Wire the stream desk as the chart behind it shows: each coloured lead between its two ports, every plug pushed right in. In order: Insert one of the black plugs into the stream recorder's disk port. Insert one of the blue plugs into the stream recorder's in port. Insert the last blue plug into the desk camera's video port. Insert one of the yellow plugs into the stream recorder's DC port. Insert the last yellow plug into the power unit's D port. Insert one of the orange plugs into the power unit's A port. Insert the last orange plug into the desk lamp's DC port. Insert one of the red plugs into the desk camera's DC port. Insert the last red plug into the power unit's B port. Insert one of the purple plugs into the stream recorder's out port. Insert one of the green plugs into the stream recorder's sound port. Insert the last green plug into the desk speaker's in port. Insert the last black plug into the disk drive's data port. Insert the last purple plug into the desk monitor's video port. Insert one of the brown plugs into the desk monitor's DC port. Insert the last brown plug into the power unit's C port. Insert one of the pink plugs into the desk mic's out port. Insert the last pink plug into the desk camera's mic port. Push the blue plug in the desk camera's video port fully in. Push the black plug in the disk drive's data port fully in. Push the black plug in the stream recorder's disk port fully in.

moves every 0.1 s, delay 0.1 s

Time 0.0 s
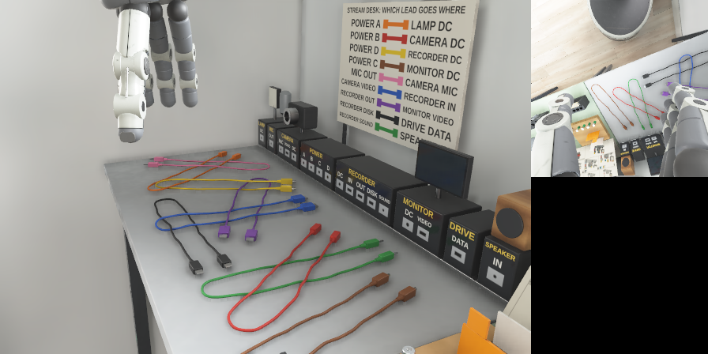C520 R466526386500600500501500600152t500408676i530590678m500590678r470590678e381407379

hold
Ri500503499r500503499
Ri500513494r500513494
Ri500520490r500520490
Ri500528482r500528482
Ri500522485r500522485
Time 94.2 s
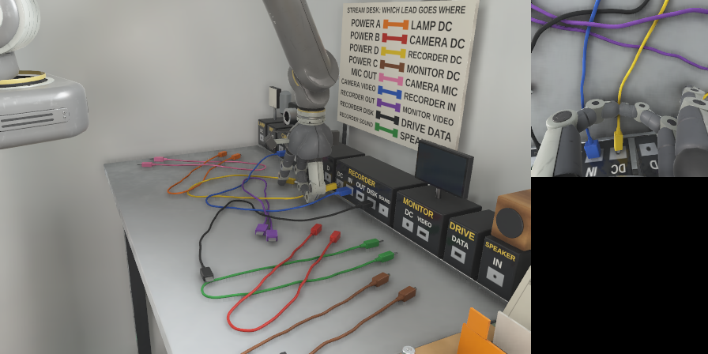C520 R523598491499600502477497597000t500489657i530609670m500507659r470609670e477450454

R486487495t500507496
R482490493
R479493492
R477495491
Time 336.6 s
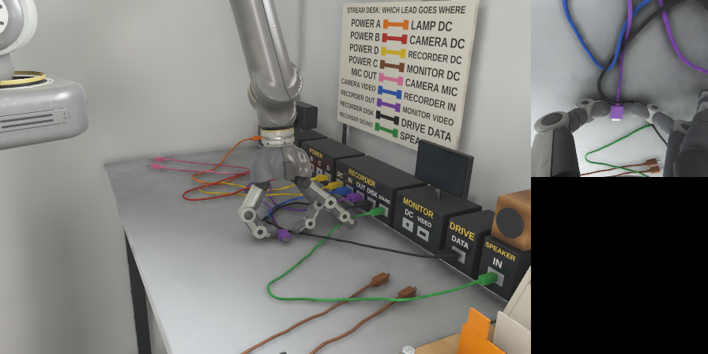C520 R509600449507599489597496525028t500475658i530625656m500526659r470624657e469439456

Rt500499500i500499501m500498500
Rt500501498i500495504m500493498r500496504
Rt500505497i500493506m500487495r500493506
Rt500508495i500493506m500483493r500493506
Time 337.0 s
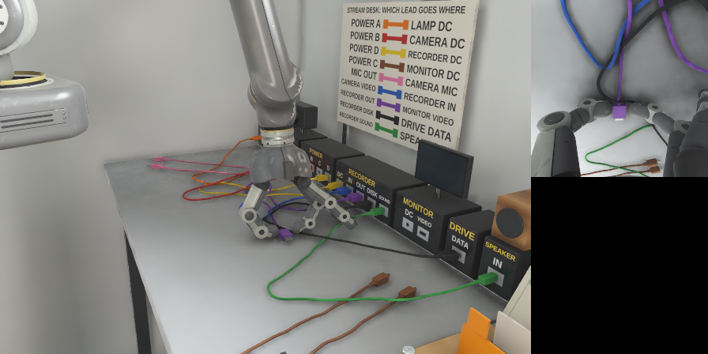C520 R509600449507599489597496525026t500477657i530624657m500525659r470624657e469439456

Rt500508496i500492506m500485494r500492506
Rt500508497i500492506m500487495r500492506
Rr500492506
Rt500508497i500492506m500487495r500492505
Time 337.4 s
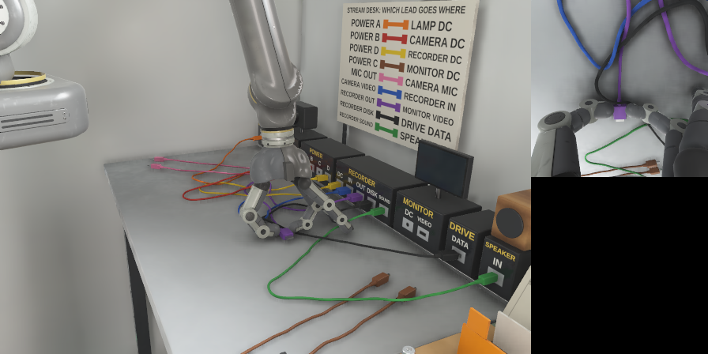C520 R509601449507599489597496526016t500480656i530618662m500519657r470616664e469440456

Rt500509497m500486495r500492505
Rt500509496i500492506r500492505
Rr500492505
Rt500510495i500492505m500485493r500492505
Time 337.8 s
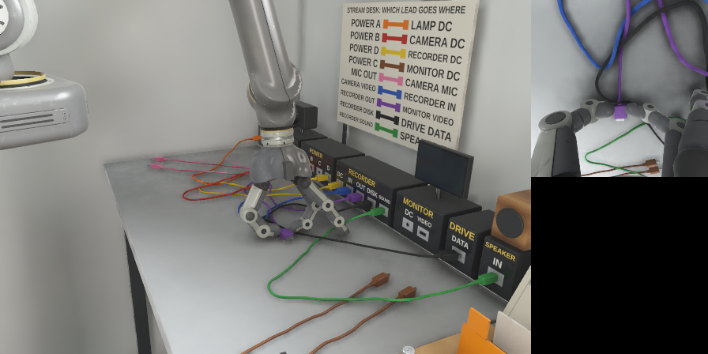C520 R509600449508599490597495526015t500480657i530616664m500519658r470607670e468439456

hold
Ri500492505
hold
Ri500492505r500495502
R497501500
R497499500
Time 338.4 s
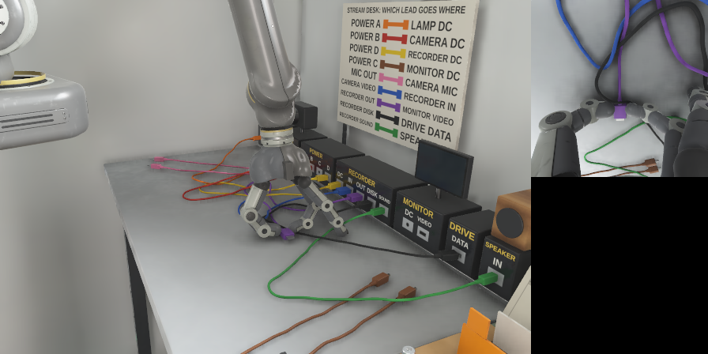C520 R509600450509599490596494526015t500481657i530613666m500519658r470603672e468439457

R497495499498500502500i500492505r500493503
R498490499496500501500i500492505r500493504
R500485499493501500500i500492505r500494503
R500481498491500499500i500492505
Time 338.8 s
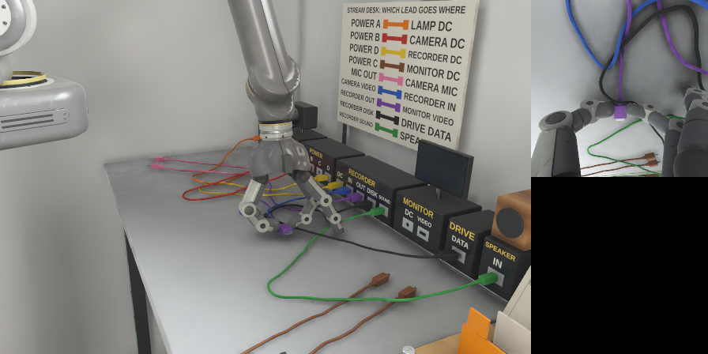C520 R508597449508599486597496525015t500481657i530605671m500519658r470597675e466438459

R501478495489497497500i500491504
R501477489487493496500
R500479482487487496500i500495502
R499481476488482496500
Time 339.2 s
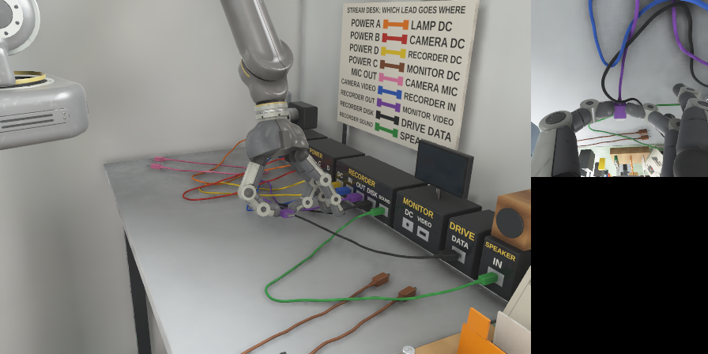C520 R509586444516594469593496537015t500481657i530596675m500519658r470594676e453434475

R500483473490477495500
R501486472492474495500
R503492473495473497500
R506498474499472499500
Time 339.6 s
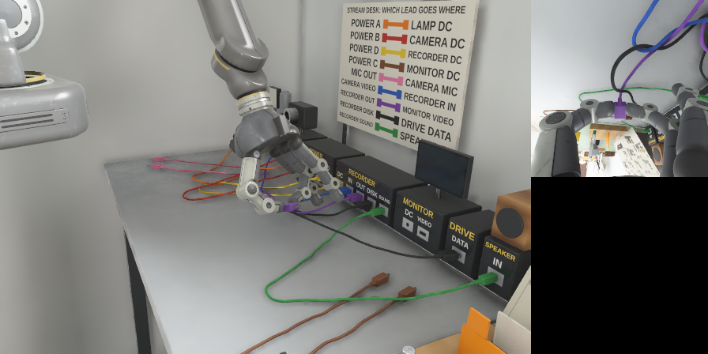C520 R509580432534589469572497569015t500481657i530595676m500519658r470594676e446433482

R508504476502472503500e521503481
R508509479504472506500e529502468
R509511482504474508500e530501458
R509512483504476509500e528501454
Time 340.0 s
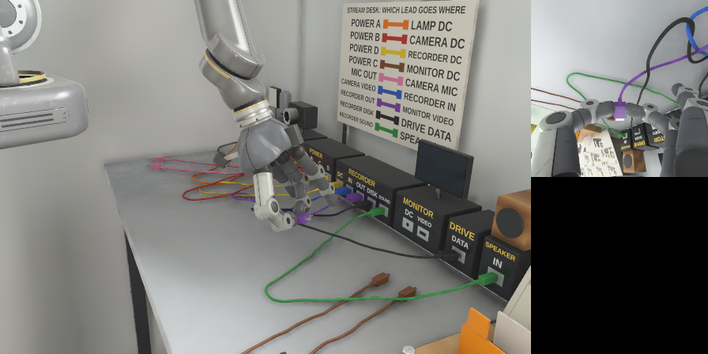C520 R513584423536593488537497593015t500481657i530595676m500519658r470594676e457434470

R511512484503476509500e526508463
R511514484502475510500e525516475
R510516486502477511500e525521485
R509518489501481510500
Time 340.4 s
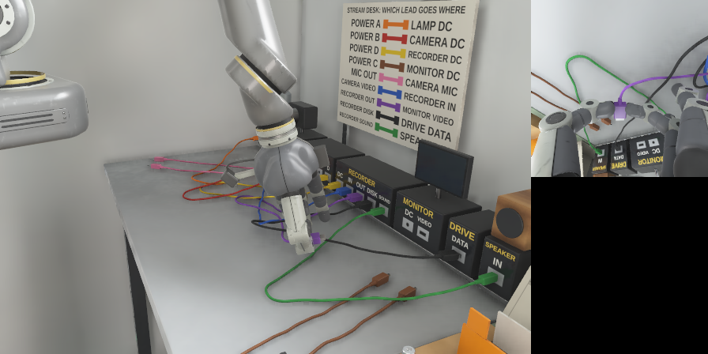C520 R517589418524597502505497600015t500481657i530595676m500519658r470594676e466438460

R508518493500486508500
R506517497499490506500
R504515499499494504500
R501512500
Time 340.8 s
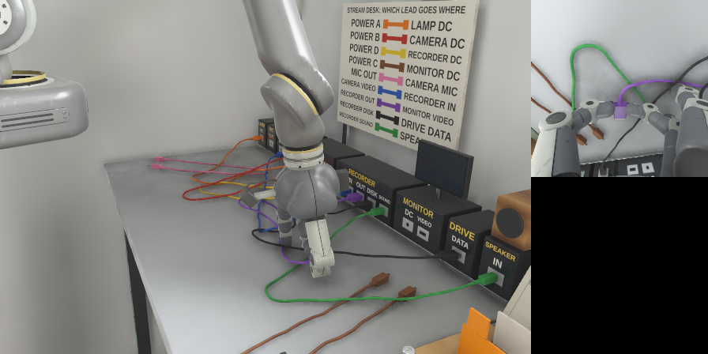C520 R520597415511599505484497599015t500481657i530596675m500519658r470594676e476450458

R500511500
R500511502
Rt500508496i500499501m500486494r500503499
R499508503t500501499i500505497m500494498r500515492
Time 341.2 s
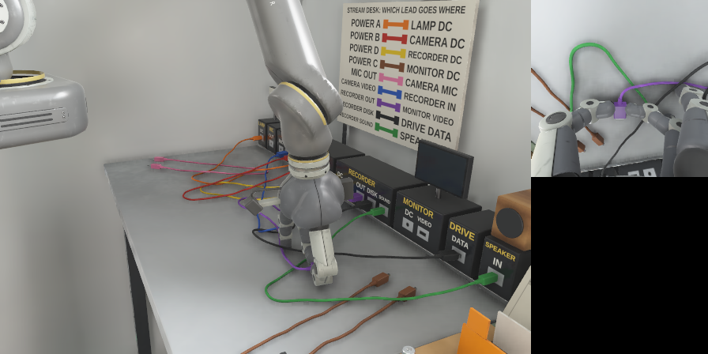C520 R520599414510599509484493599015t500481657i530599674m500519658r470594676e477451456

Rt500494501i500514493m500503501r500521488
Rt500492501i500522486m500506501r500520488
Rt500491501i500522485m500507501r500516489
Rt500492502i500516487m500506501r500512491
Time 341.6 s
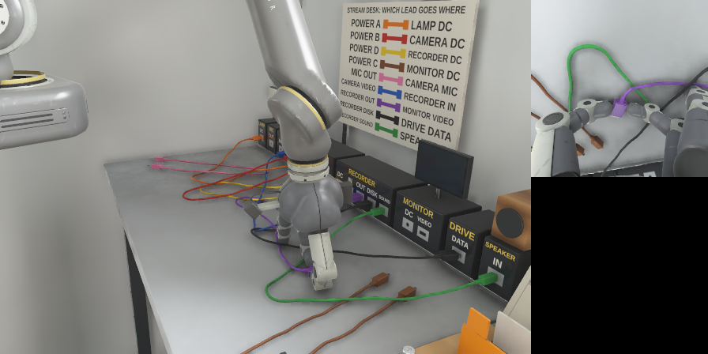C520 R520601415510599507484495599025t500475657i530618662m500524660r470618663e478452457

Rt500493502m500504501
Ri500502498m500502500
R501500501m500501500
R501497501i500498502m500499500
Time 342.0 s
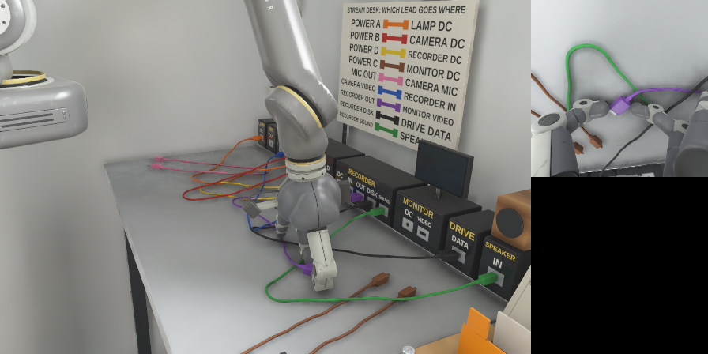C520 R520600415511599505484497599033t500471657i530625656m500527660r470624657e477452458

hold
R500498500t500502500i500499501m500498499r500500501
Rt500506498i500496503m500495498r500495504
Ri500492507m500495498r500493506
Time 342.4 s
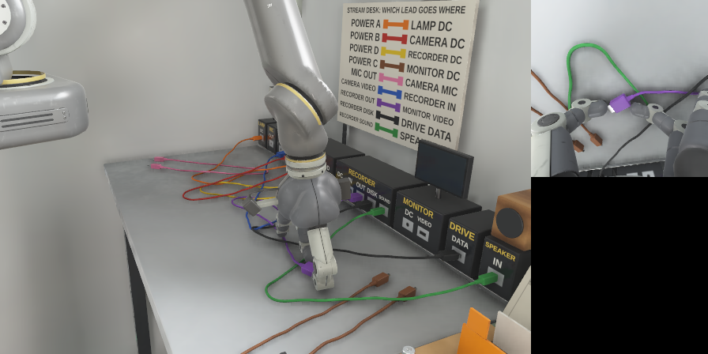C520 R520600415511599505484497599032t500471658i530624658m500526659r470625657e477451458

Rt500504499i500493506m500498499r500490508
Ri500492506m500499500
hold
Rt500501500r500504497
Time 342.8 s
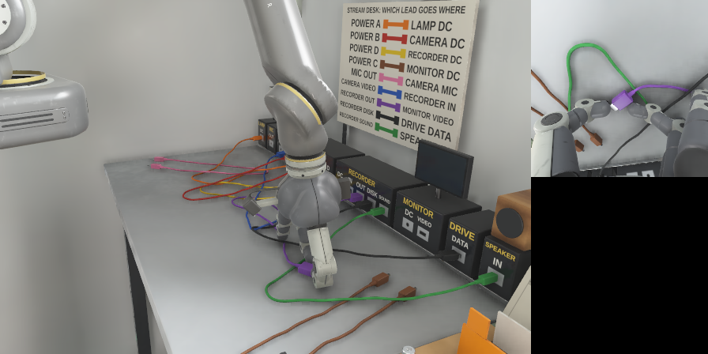C520 R520599415511599505484497599026t500474657i530618663m500523659r470610669e477451458

Rt500498501i500508493m500503502r500516487
Ri500510492
Ri500510491r500512490
Rt500499500i500503497m500501500
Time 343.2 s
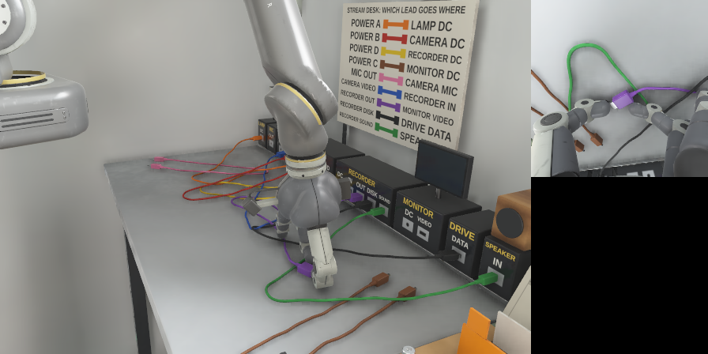C520 R520600415511599505484497599029t500473658i530626656m500525660r470624658e477451458

Ri500499501
hold
hold
hold
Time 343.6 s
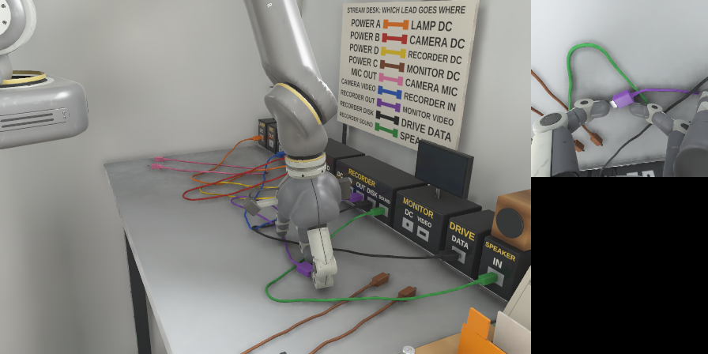C520 R520600415511599505484497599030t500473658i530625657m500526660r470625657e477451458

R500496500
R500491500500501500500
R500482501500504500500
R500474501500508500500
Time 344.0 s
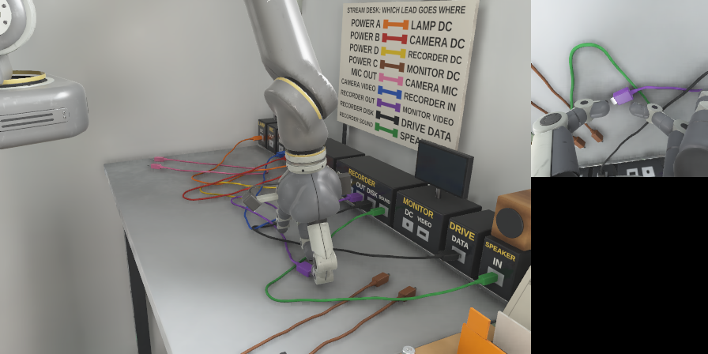C520 R520597415512599505486497599030t500473658i530625657m500526660r470625657e476450459

R499478501500521500500
R499486501500533500500
R499493502500537500500
R500496502500536500500
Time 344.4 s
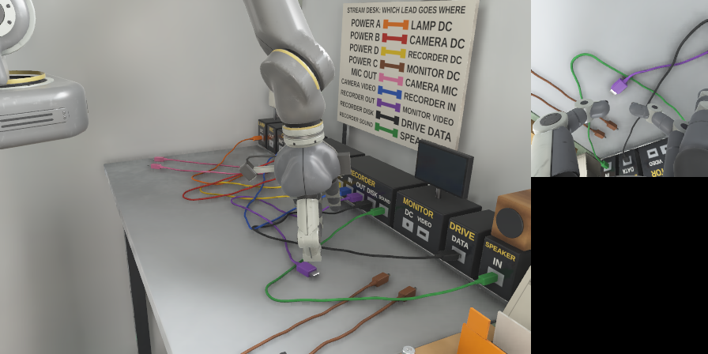C520 R520588416513599499530497595030t500473658i530625657m500526660r470625657e469444465

R500500501500527500500
R500504501500516500500
R500504500500507500500
hold
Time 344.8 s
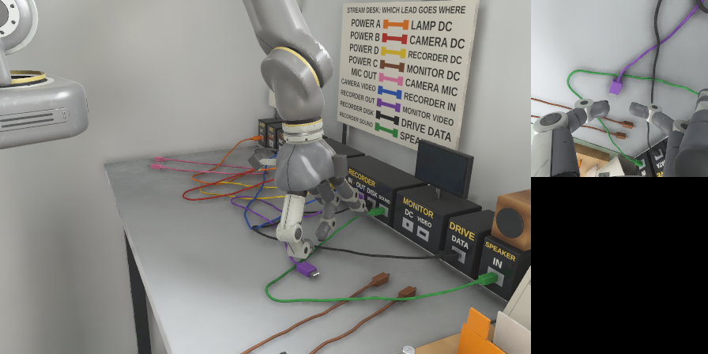C520 R520589416512599496556496583030t500473658i530625657m500526660r470625657e469446469

hold
R497504501500501501500
R494510503500504501500
R491516505500506500500
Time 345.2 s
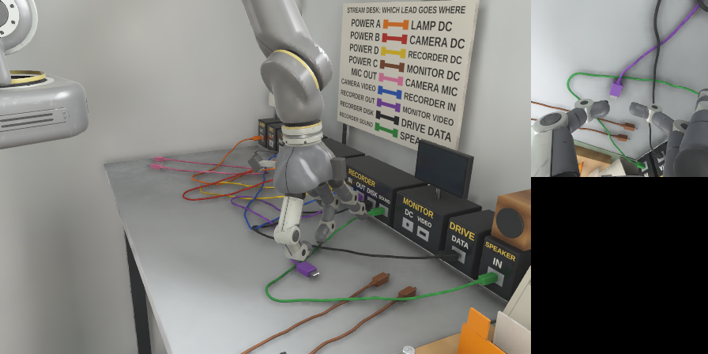C520 R519590416512599496558497582030t500473658i530625657m500526660r470625657e469447469

R490519505500506500500
R492518503500504500500
R497516502500502500500
R499512501
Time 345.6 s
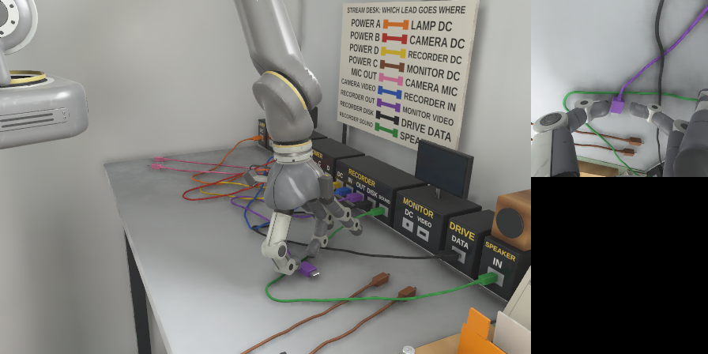C520 R515599418511599495564497577030t500473658i530625657m500526660r470625657e472452470

R500507500
R500503500
hold
Rt500499501
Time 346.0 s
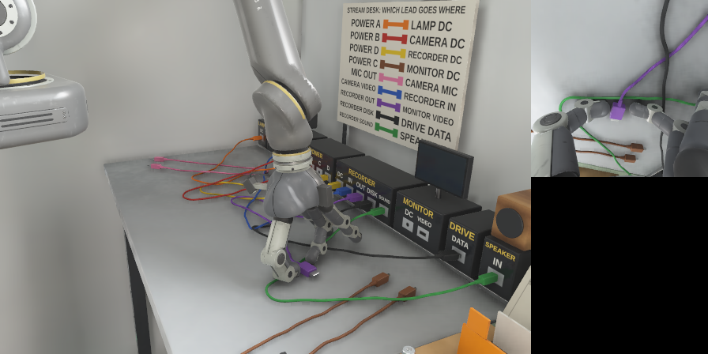C520 R515601418511599495564497577029t500473657i530625657m500526660r470625657e473453470

Rt500504501m500495500
hold
hold
Rt500503500m500495500
Rm500495500
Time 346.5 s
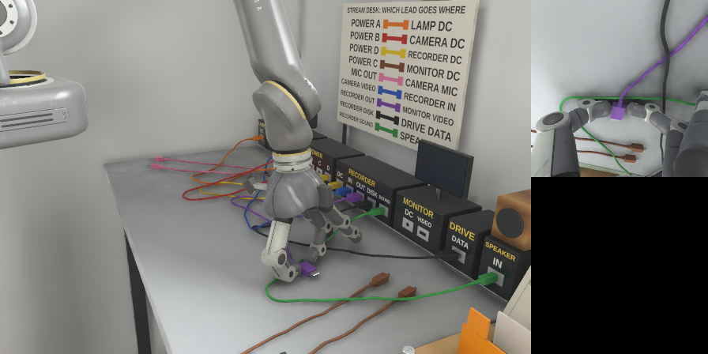C520 R515601418511599495564497577022t500476657i530625657m500521660r470625657e473453470

Rt500502500
Rt500500499i500499501m500497499
Rt500504498i500495504m500492496r500496503
Rt500507496i500493506m500486492r500493506
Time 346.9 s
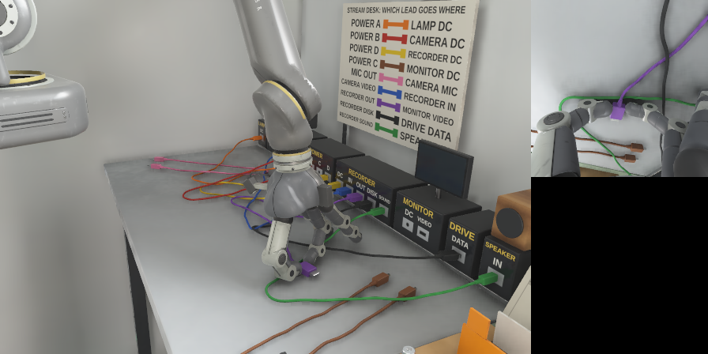C520 R515601418511599495564497577018t500477657i530624657m500519660r470625657e473453470

Rt500509496i500493506m500485492r500493506
Rt500510496i500492506m500485492r500492506
R499500500i500492506m500485493r500492506
R499498500t500510496r500492506
